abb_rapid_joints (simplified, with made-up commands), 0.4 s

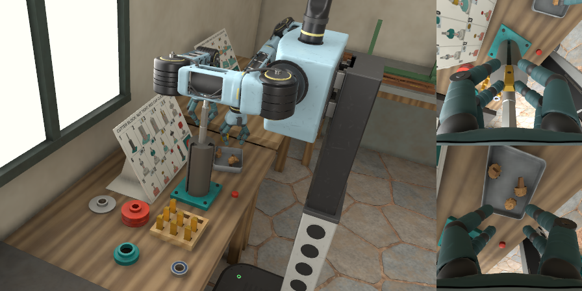R joints 77 65 -125 125 54 -57 -143, 295 -247 131, 0 0 -100, -81 -59 0, 44, tips 19 -30 131, 19 30 131, -19 30 131, -19 -30 131. L joints 86 3 -99 93 -92 85 -60, 366 -64 286, -4 6 -100, -87 -50 1, 23, tips 19 20 131, 19 -20 131, -19 -15 129, -19 15 129. Torso joints 811. Base. Camera -81 1073 954, 26 -80 -53, -92 -37 11
T_ROB_R: MoveAbsJ [76.6,64.9,-125.1,125.0,53.5,-57.2,-142.8], v10, fine, tool0;
T_ROB_R: g_MoveTo 44.0;
T_ROB_R: Set_thumb [18.6,-29.9,131.3];
T_ROB_R: Set_index [18.6,30.3,131.3];
T_ROB_R: Set_middle [-18.6,29.8,131.0];
T_ROB_R: Set_ring [-18.6,-29.8,130.8];
T_ROB_L: MoveAbsJ [85.6,3.3,-98.5,92.5,-92.4,85.0,-60.3], v10, fine, tool0;
T_ROB_L: g_MoveTo 23.0;
T_ROB_L: Set_thumb [18.6,19.5,130.9];
T_ROB_L: Set_index [18.6,-19.7,131.2];
T_ROB_L: Set_middle [-18.6,-14.6,129.4];
T_ROB_L: Set_ring [-18.6,14.6,129.5];
Set_torso [810.9];
Set_base [0.0,0.0,0.0];

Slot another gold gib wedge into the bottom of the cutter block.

T_ROB_R: MoveAbsJ [76.6,64.9,-125.1,125.0,53.5,-57.3,-142.8], v10, fine, tool0;
T_ROB_R: g_MoveTo 44.2;
T_ROB_R: Set_thumb [18.6,-29.7,131.3];
T_ROB_R: Set_index [18.6,30.1,131.3];
T_ROB_R: Set_middle [-18.6,30.0,131.4];
T_ROB_R: Set_ring [-18.6,-30.1,130.8];
T_ROB_L: MoveAbsJ [82.5,-0.1,-101.9,86.4,-92.8,85.2,-62.5], v80, fine, tool0;
T_ROB_L: Set_index [18.6,-19.6,131.2];
T_ROB_L: Set_middle [-18.6,1.1,122.6];
T_ROB_L: Set_ring [-18.6,-1.0,122.6];
Set_base [0.0,0.1,0.0];
